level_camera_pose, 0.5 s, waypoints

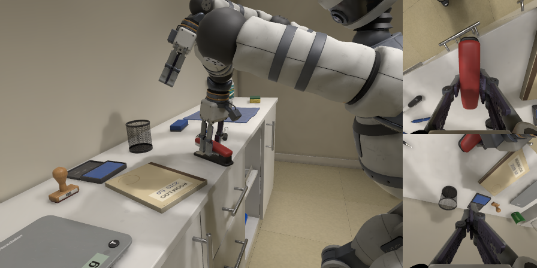R -104 71 803, -48 87 -15, 7 -13 -99, 0. L 17 270 757, -14 98 15, -74 0 -67, 34. Camera 314, -1 29 96, 100 5 0
R474518451452587485507487401000 L504568439486598515426500433034

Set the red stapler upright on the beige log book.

R473521446 L502561437487598516421500438000
